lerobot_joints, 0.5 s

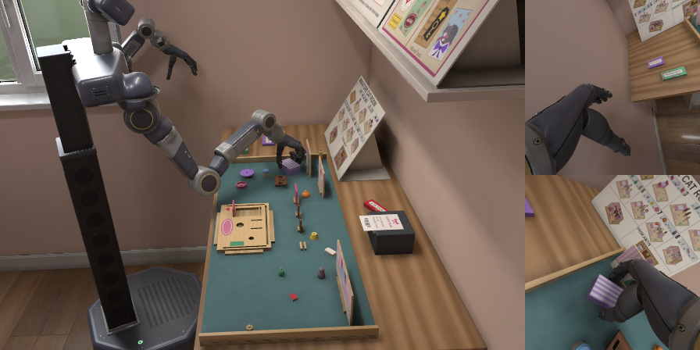R joints 13 35 -26 81 10 -76 9, 603 -152 846, 0 0 -100, 100 9 0, 64, tips 15 7 125, 24 86 125, 6 86 125, -10 40 66, -22 39 60. L joints 91 76 -48 119 83 -99 19, 367 368 1090, 0 0 -100, -100 0 0, 96, tips 15 12 123, 21 -106 124, 4 -106 125, -13 -107 122, -28 -104 102. Torso joints 560. Base. Camera -133 -1566 1697, 35 80 -49, 90 -42 -4
{"right_j1.pos": 12.8, "right_j2.pos": 34.7, "right_j3.pos": -25.6, "right_j4.pos": 81.1, "right_j5.pos": 9.8, "right_j6.pos": -75.8, "right_j7.pos": 9.2, "right_grip.pos": 67, "right_thumb_x.pos": 15.0, "right_thumb_y.pos": 7.1, "right_thumb_z.pos": 124.7, "right_index_x.pos": 23.8, "right_index_y.pos": 86.2, "right_index_z.pos": 125.5, "right_middle_x.pos": 6.4, "right_middle_y.pos": 86.4, "right_middle_z.pos": 125.4, "right_ring_x.pos": -10.0, "right_ring_y.pos": 40.1, "right_ring_z.pos": 65.9, "right_little_x.pos": -21.6, "right_little_y.pos": 39.3, "right_little_z.pos": 59.7, "left_j1.pos": 90.7, "left_j2.pos": 76.4, "left_j3.pos": -48.2, "left_j4.pos": 118.9, "left_j5.pos": 82.9, "left_j6.pos": -98.6, "left_j7.pos": 19.2, "left_grip.pos": 100, "left_thumb_x.pos": 15.1, "left_thumb_y.pos": 12.0, "left_thumb_z.pos": 123.1, "left_index_x.pos": 21.1, "left_index_y.pos": -105.7, "left_index_z.pos": 124.2, "left_middle_x.pos": 4.0, "left_middle_y.pos": -106.2, "left_middle_z.pos": 125.3, "left_ring_x.pos": -12.5, "left_ring_y.pos": -106.9, "left_ring_z.pos": 121.5, "left_little_x.pos": -28.1, "left_little_y.pos": -104.4, "left_little_z.pos": 102.2, "t1.pos": 559.6, "forward.pos": 0.0, "left.pos": 0.0, "turn_left.pos": 0.0}

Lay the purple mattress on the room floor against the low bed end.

{"right_j1.pos": 12.8, "right_j2.pos": 34.2, "right_j3.pos": -25.7, "right_j4.pos": 80.6, "right_j5.pos": 9.6, "right_j6.pos": -74.7, "right_j7.pos": 9.1, "right_grip.pos": 59, "right_thumb_x.pos": 15.0, "right_thumb_y.pos": 11.1, "right_thumb_z.pos": 124.7, "right_index_x.pos": 23.8, "right_index_y.pos": 81.2, "right_index_z.pos": 125.5, "right_middle_x.pos": 6.4, "right_middle_y.pos": 81.4, "right_middle_z.pos": 125.4, "right_ring_x.pos": -10.1, "right_ring_y.pos": 40.6, "right_ring_z.pos": 65.5, "right_little_x.pos": -20.8, "right_little_y.pos": 39.4, "right_little_z.pos": 59.0, "left_j1.pos": 90.7, "left_j2.pos": 76.4, "left_j3.pos": -48.2, "left_j4.pos": 118.9, "left_j5.pos": 82.8, "left_j6.pos": -98.6, "left_j7.pos": 19.2, "left_grip.pos": 100, "left_thumb_x.pos": 15.1, "left_thumb_y.pos": 12.0, "left_thumb_z.pos": 123.1, "left_index_x.pos": 21.1, "left_index_y.pos": -105.7, "left_index_z.pos": 124.2, "left_middle_x.pos": 4.0, "left_middle_y.pos": -106.2, "left_middle_z.pos": 125.3, "left_ring_x.pos": -12.5, "left_ring_y.pos": -106.9, "left_ring_z.pos": 121.5, "left_little_x.pos": -28.1, "left_little_y.pos": -104.4, "left_little_z.pos": 102.2, "t1.pos": 559.6, "forward.pos": -0.1, "left.pos": -0.1, "turn_left.pos": 0.0}
